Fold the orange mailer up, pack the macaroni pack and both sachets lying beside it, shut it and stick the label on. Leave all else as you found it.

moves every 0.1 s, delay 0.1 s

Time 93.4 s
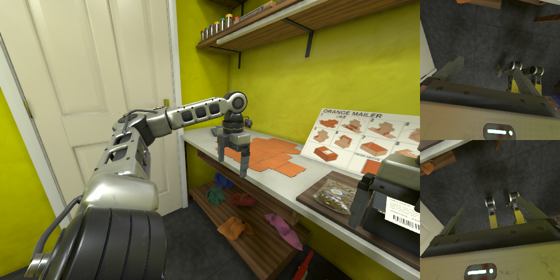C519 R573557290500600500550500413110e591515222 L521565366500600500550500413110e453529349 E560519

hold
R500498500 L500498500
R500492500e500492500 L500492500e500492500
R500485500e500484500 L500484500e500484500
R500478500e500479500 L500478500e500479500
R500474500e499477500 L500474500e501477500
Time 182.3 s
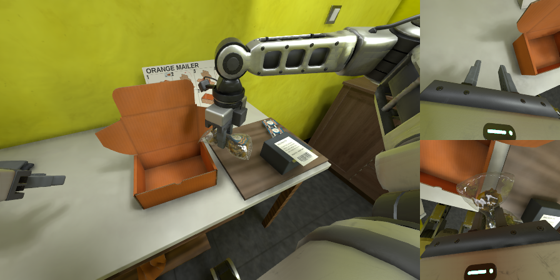C542 R512577329500600500556500583018e583518324 L412578301506581558599500490040e379526203 E474542

R472507495500480500496
R471507496500480501500
R470507496500481501500
R471507496500481500500e470500507
R471508495500481500500e470499505
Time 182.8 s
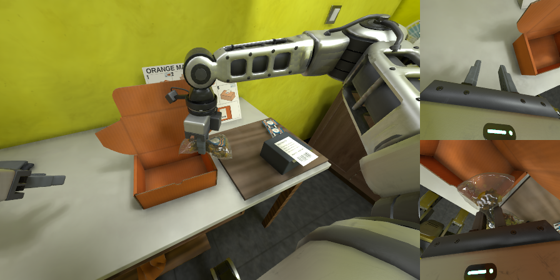C542 R495581327500600500519500598015e565519330 L412578301506581558599500490040e379526203 E474542

R471508495500480500500
R472509496500480500500
R475510497500481501500
R478515498500482501500
R481525500500484501500
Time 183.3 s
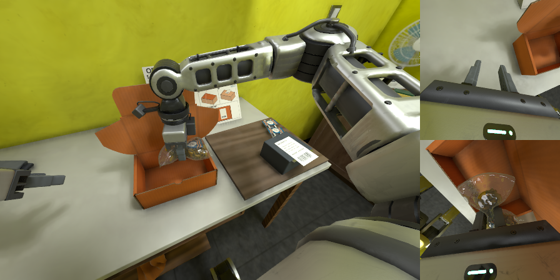C542 R482585325500600500486500599015e553521332 L412577301506581558599500490040e379526203 E474542

R484537501501488500500
R490545503501491500500e486522502
R495547504500493500500e489521501
R499540504500496501500
R500529501
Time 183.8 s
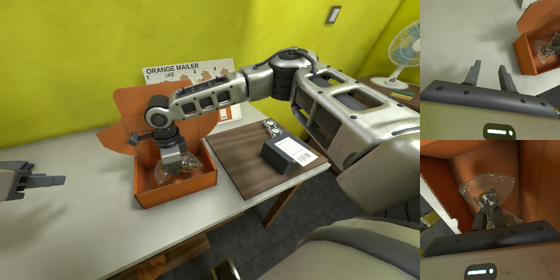C542 R475605326500600500465500594015e544531333 L412578301506581559599500490040e379526203 E474542

R501515500
hold
hold
hold
hold
hold
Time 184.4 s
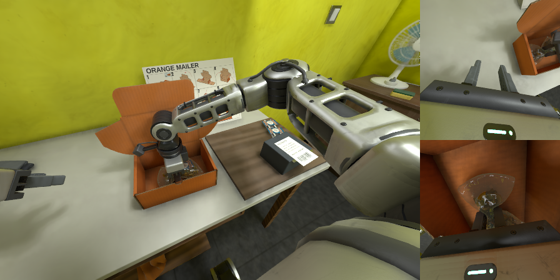C542 R475613326499600500464500593015e543535333 L412578301506581558599500490040e379526203 E474542

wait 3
R500500500500500499540
R500500500500500499540
R500500500500500500540
R500500500500500500523
hold
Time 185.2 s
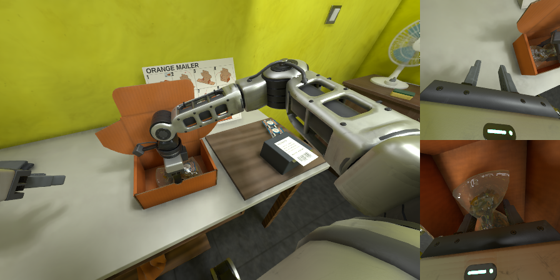C542 R475613326500600500464500593070e543535333 L412578301506581558599500490040e379526203 E474542

hold
R500495500
R502476500
R504456499
R505447499e512472499
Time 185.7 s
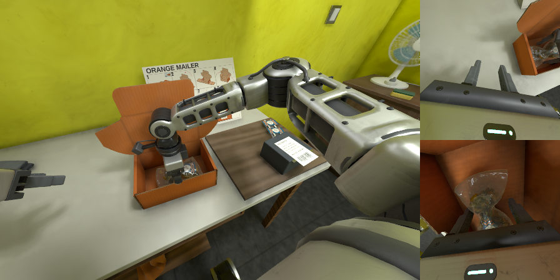C542 R475609326500600500464500593078e544533333 L412578300506581558599500490040e379526203 E474542

R509450500e515473498
R522460506500501499500e523477497
R536472511500502497472
R545485515501503496500
R549494517501503495500
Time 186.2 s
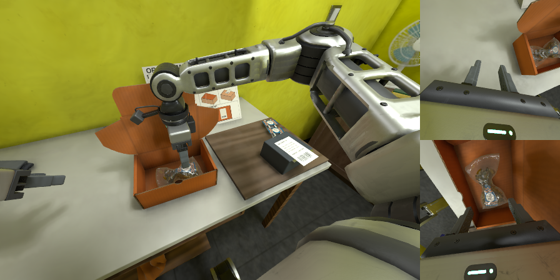C542 R487585329502600501466500594063e559520331 L412577300506581558599500490040e379526203 E474542

R551499518501504495500
R551498519501504495500
R551498518501503495500e540499488
R550498518501503495500
R549498519501503496500
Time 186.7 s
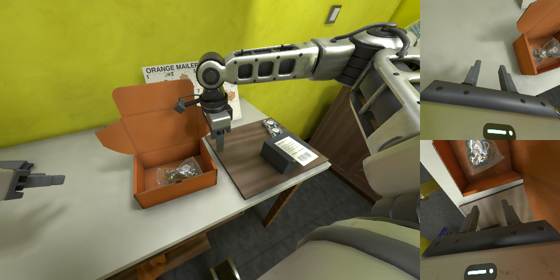C542 R511584338510600502472501596050e577521328 L412577301506581558599500490040e379526203 E474542

R549499520501503496500
R548500523501504495500
R546501527501504495500
R544503532501503495500e515502490
R541504535501503495500
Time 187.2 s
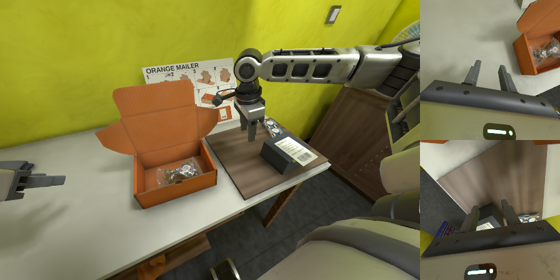C542 R539584351518598503478501598050e595525319 L412578301506581558599500490040e379526203 E474542

R538504537502504495500
R536506539502504495500
R536507540501503495500
R535506540501503496500
R534506540502503496500
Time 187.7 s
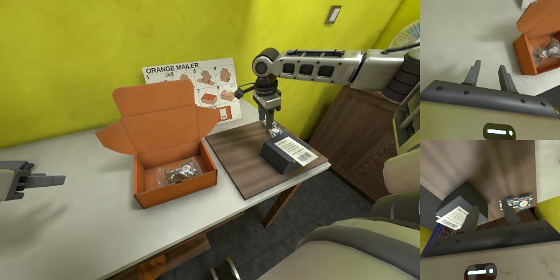C542 R559586372526596503485501599050e595527319 L412578300506581558599500490040e379526203 E474542

R531505537502503496500e488500508
R519503522e491498506
R505500508
hold
hold
